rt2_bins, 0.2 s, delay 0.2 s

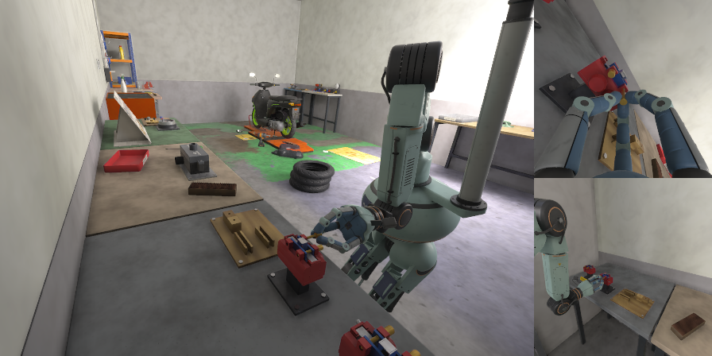R 436 325 107, 95 31 3, 25 -82 51, 4, tips 0 -10 146, 10 6 146, -7 4 145. Base. Camera 658 754 428, -21 -90 -38, -98 21 4

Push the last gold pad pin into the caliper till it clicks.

0 132 129 128 128 128 128 207 127 133 124 123 125 122 133 125 123 128 128 128
